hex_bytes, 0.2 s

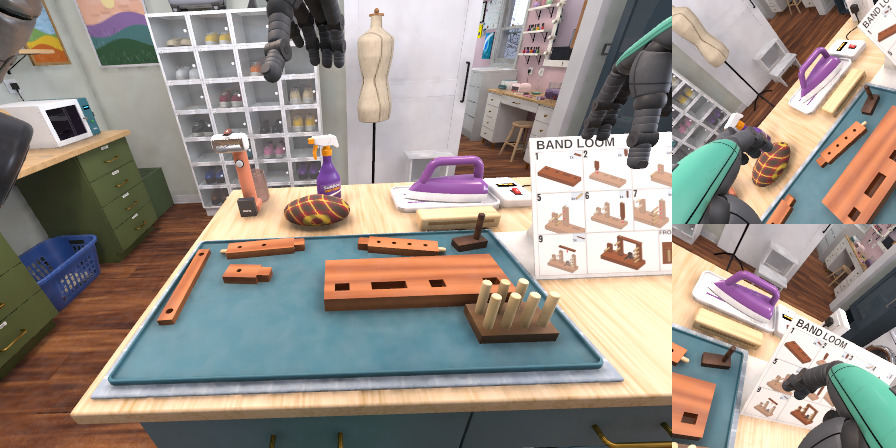R 323 105 346, 0 100 0, 35 0 94, 96, tips 15 -12 123, 24 105 124, 6 106 125, -10 40 66, -22 39 60. L -28 18 345, 1 100 0, -34 0 -94, 96, tips 15 29 112, 21 -124 111, 4 -127 110, -13 -127 107, -30 -122 87. Base. Head 20 23. Camera 432, -2 50 86, 100 4 0

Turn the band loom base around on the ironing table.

80080080080080080000080080080080080080080080080080080080080080080087F74699680485C79400080080080080080080080080E80D800800800800800800800800800800800
